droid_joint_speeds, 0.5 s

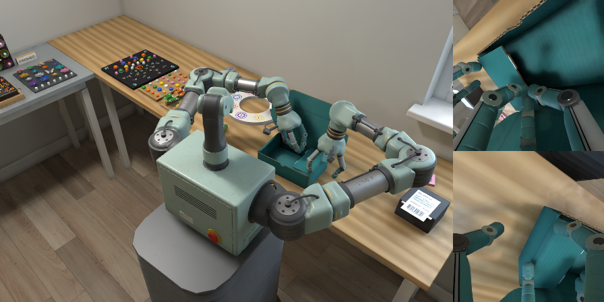R joints 101 37 -95 110 137 -103 22, 438 -138 88, -9 8 -99, 13 99 7, 75, tips 0 -46 147, 40 23 146, -38 22 146. L joints 93 28 -89 103 -95 75 141, 467 -19 97, -6 -51 -86, -1 86 -51, 0, tips 0 7 145, 7 -4 147, -7 -5 146. Torso joints 246. Base. Camera -520 -487 1032, 58 48 -66, 62 -78 -3

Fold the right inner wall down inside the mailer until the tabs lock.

[0.00, 0.00, 0.00, 0.00, 0.00, 0.00, 0.00, 0.45, 0.000, 0.000, 0.000, -0.002, -0.002, 0.000, -0.002, 0.002, 0.002, -0.19, -0.08, 0.00, -0.04, -0.09, -0.20, 0.06, 1.00, 0.000, 0.002, 0.003, 0.006, -0.005, 0.006, -0.003, -0.003, 0.006, 0.000, 0.000, 0.000, 0.000]
